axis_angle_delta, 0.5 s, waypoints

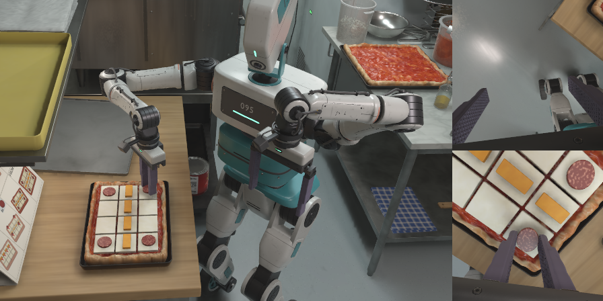R 395 -171 58, 0 0 -100, -25 -97 0, 34. L 406 287 303, 0 0 -100, 0 -100 0, 128. Base. Camera 1241 739 1114, -65 -48 -59, -63 77 7

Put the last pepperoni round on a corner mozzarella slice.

right position: 0.0 0.0 -0.6; rotation: -0.05 -0.01 1.00 0.4; gripper: 4.5
